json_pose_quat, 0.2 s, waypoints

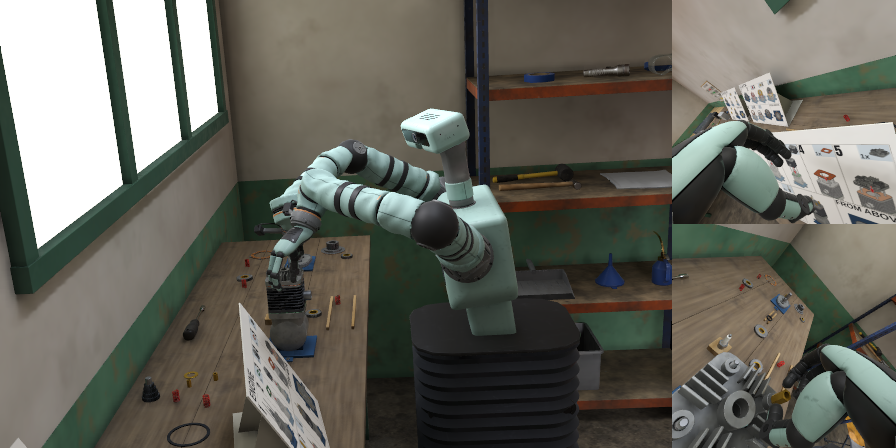R 476 -7 224, 0 0 -100, -8 -100 0, 12, tips 14 22 91, 14 57 92, 5 37 62. L 448 401 330, 9 2 -100, -49 -87 -6, 44, tips 13 -10 105, 18 -67 105, 4 -68 105. Base. Camera 225 1893 886, 7 -96 -28, -100 -5 -7
{"right": {"position": [0.476, -0.007, 0.224], "rotation": [0.001, 0.999, -0.041, -0.002], "gripper": 0.012, "thumb": [0.014, 0.022, 0.091], "index": [0.014, 0.057, 0.092], "middle": [0.005, 0.037, 0.062]}, "left": {"position": [0.448, 0.401, 0.330], "rotation": [0.020, -0.966, 0.257, -0.039], "gripper": 0.044, "thumb": [0.013, -0.010, 0.105], "index": [0.018, -0.067, 0.105], "middle": [0.004, -0.068, 0.105]}, "base": [0.000, 0.000, 0.000]}

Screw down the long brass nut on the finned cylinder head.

{"right": {"position": [0.476, -0.008, 0.225], "rotation": [0.002, 0.982, 0.189, -0.002], "gripper": 0.013}, "left": {"position": [0.449, 0.402, 0.330], "gripper": 0.045, "thumb": [0.012, -0.010, 0.105], "middle": [0.004, -0.067, 0.105]}}
